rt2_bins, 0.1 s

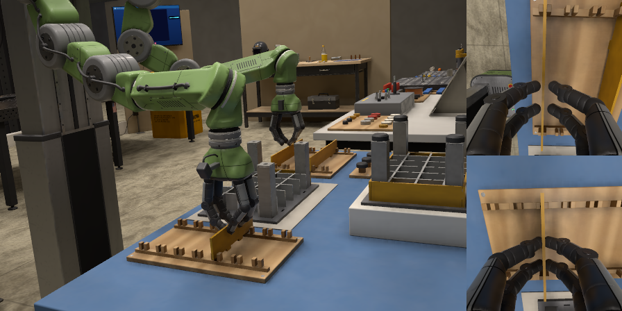R 595 -311 60, 0 0 -100, -100 0 0, 0, tips 18 -7 146, 18 6 146, -18 6 146, -18 -7 146. L 442 390 76, 0 0 -100, 100 -1 0, 10, tips 19 13 147, 18 -13 146, -18 -12 146, -18 13 147. Base. Camera 1025 -1104 385, -45 87 -21, 89 45 -7

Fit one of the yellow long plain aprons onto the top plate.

0 128 129 144 128 128 133 254 128 128 128 128 128 128 128 128 128 128 128 128 128 128 128 128 128 128 235 128 128 128 128 128 128 128 128 128 128 128 128 128 128 128
